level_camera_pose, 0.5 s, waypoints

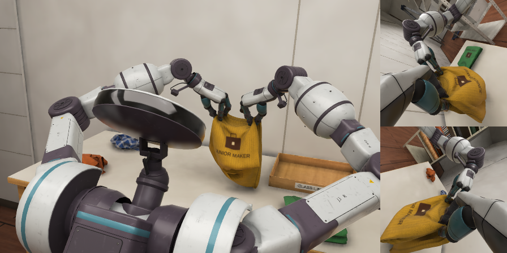R 253 370 1293, 10 87 47, -91 -11 40, 0, tips 21 44 154, 31 62 155, 6 65 154. L 128 371 1349, 28 87 40, -91 12 39, 0, tips 21 -43 155, 29 -63 155, 5 -63 155. Base. Camera 1487, 1 30 96, 100 -3 0
R563593573510587547409489540000t500500500i500500500m500500500 L532593587528587540409512539000t500500500i500500500m500500500 B500500500

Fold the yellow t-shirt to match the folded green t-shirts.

R563592573t503523492i498486494m500494497 L532593587528587539409512539000t502476492i499516494m501506497 B530577499
